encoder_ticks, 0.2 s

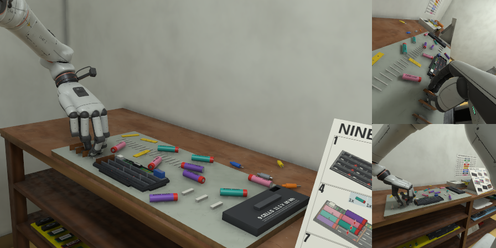R joints -35 30 87 -65 110 101, 558 197 40, 0 -5 -100, -7 -100 5, 16, tips 22 48 176, 34 85 178, 9 85 178, -14 57 94, -30 56 84. Torso joints 372. Base. Camera -110 -701 437, 74 61 -28, 64 -76 5
1646,2392,3039,1303,3301,3201,16,22,48,176,34,85,178,9,85,178,-14,57,94,-30,56,84,372,0,0,2048

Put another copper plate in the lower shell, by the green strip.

1646,2391,3040,1303,3301,3201,14,22,50,176,34,83,178,9,82,178,-14,57,94,-30,56,84,372,0,0,2048
